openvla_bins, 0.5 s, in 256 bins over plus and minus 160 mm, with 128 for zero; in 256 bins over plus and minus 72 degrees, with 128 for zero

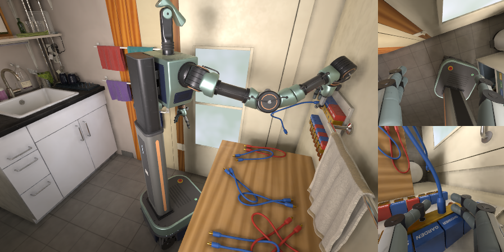R 659 -127 977, 15 47 87, 30 -86 41, 38, tips 0 -28 145, 12 26 147, -12 27 147. L -58 -18 1600, 2 86 51, 75 33 -58, 126, tips 0 75 145, 12 -74 147, -12 -74 147. Base. Camera 1523, -2 -86 -51

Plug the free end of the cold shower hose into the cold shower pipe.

116 120 104 126 128 127 73 128 128 128 128 128 128 128 127 128 128 128 128 128 128 128 255 128 128 128 128 128 128 128 128 128 128 128 128
